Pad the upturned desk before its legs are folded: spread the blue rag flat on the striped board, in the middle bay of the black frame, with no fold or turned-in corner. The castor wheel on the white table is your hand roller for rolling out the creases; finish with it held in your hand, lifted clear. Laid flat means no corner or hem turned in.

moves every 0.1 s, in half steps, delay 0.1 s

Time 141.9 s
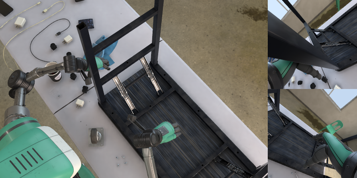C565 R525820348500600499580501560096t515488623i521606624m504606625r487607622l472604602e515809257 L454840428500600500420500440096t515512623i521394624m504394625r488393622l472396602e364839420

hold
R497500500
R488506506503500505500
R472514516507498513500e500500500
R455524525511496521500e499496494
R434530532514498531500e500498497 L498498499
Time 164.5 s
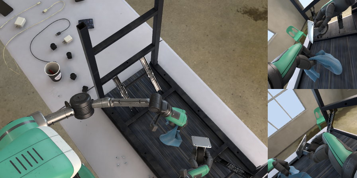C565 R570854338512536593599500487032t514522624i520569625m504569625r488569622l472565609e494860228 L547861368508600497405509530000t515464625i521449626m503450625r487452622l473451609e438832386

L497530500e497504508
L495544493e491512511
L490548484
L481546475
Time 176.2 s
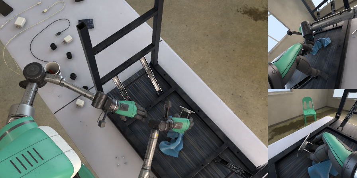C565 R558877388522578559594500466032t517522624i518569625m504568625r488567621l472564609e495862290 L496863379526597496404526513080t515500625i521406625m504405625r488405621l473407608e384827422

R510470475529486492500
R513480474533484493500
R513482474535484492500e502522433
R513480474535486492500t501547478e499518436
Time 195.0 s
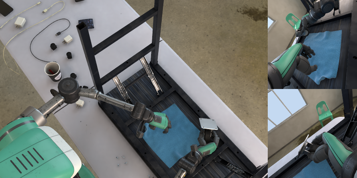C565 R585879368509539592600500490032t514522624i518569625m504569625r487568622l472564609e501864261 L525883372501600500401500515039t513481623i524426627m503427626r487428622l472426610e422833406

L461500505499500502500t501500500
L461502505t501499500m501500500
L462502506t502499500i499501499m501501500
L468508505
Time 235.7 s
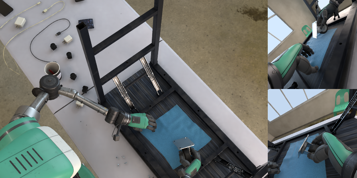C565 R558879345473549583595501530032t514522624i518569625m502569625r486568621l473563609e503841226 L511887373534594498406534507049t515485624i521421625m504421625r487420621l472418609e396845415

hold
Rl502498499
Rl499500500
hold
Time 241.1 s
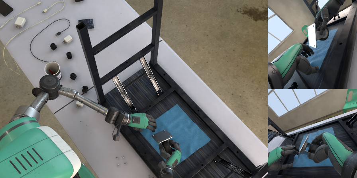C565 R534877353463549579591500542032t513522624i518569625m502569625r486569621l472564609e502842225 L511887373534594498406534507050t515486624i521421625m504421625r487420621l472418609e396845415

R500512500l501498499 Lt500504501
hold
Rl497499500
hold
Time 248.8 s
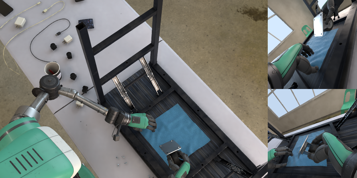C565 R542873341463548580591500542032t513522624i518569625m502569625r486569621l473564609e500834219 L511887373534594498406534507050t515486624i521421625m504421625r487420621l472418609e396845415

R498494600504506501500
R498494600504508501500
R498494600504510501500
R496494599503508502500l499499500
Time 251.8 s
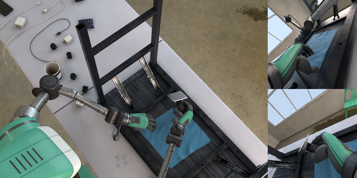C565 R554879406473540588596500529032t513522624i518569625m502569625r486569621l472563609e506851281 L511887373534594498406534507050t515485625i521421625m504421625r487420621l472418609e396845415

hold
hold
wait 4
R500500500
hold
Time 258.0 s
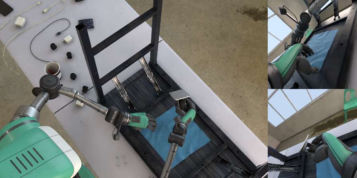C565 R556867403473539588596501529032t513522624i518569625m502569625r486569621l472564609e509849276 L511885373533594498406534507053t514489624i521421625m504421625r487420621l472418609e396845416

R512444403e516474405 L474430500498494509500t501497500
R511444402e509472408 L456432504499492514500
R512444403e503466411 L445434508500490520500
R511446407 L442438506500490523500
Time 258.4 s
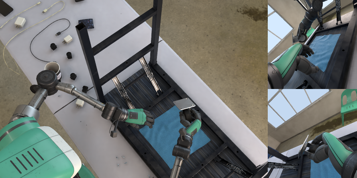C565 R559855384474539588596501529032t513522624i518569625m502569625r486569621l472564609e512843257 L506872374528596498404528504051t515486624i521421625m504421625r487420621l472418609e395837419

R509456423 L451450505501492518500
R506468444500498500500 L465464503500494513500
R502484471 L482480504
R502494491
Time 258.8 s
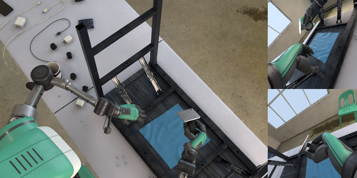C565 R561845367473539588596500529032t513522624i518569625m502569625r486569621l472564609e511837243 L495861375516599500401516498050t515486624i521421625m504421625r487420621l472418609e392830421

hold
hold
L498500499
hold
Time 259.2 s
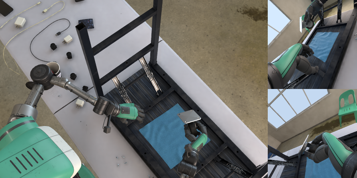C565 R561845366473539588596500529032t513522624i518569625m502569625r486569621l472564609e511837242 L494860375515599500401515497050t515486624i521421625m504421625r487420621l472418609e392829421

hold
hold
hold
hold
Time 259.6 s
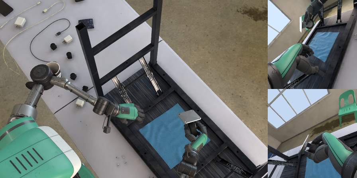C565 R561845366473539588596500529032t513522624i518569625m502569625r486569621l472564609e511837242 L494860375515599500401515498050t515486624i521421625m504421625r487420621l472418609e392829421

hold
hold
hold
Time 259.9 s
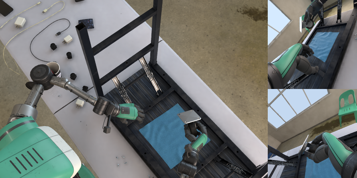C565 R561845366473539588596500529032t513522624i518569625m502569625r486569621l472564609e511837242 L494860375515599500401515497050t515486624i521421625m504421625r487420621l472418609e392829421

hold
hold
hold
hold
hold
hold
hold
Rt505548478l499499500
hold
hold
hold
hold
hold
hold
Rt505548477l501500500
hold
hold
Rl500498500
hold
hold
Rl501500500
hold
hold
Rl500498500
hold
hold
Rl500501500
hold
hold
Rl501499499
hold
Rl504497499
hold
Rl501499500
Rl499501500
hold
Rl498500500
hold
hold
Rl503498500
hold
hold
Rl500499500
hold
hold
Rl499499500
hold
hold
Rt506548478l499498499
hold
hold
hold
Rt506548477l498499500
hold
hold
Rl500501500
hold
hold
Rl501498500
hold
Rt505548477l503498500
hold
hold
Rl499499500
hold
hold
hold
hold
Rt506548477l498499500
hold
hold
Rl499501500
hold
hold
Rl501499500
hold
hold
Rt505548477l503499499
hold
hold
Rl499500500
hold
hold
Rt506548477l498499500
hold
hold
hold
hold
hold
Rl499500500
hold
hold
hold
hold
hold
hold
Rl499500500
hold
hold
Rl502499500
hold
Rt505548477l504499500
hold
Rl501498500
hold
Rt506548477l498498500
Rl498500500
hold
Rl498502500
hold
Rl501500500
hold
Rl502498499
hold
Rt505548477l502498499
hold
hold
Rl499500500
hold
hold
hold
hold
hold
Rt506548477l499499500
hold
hold
hold
hold
Rl499499500
hold
hold
Rl499500500
done
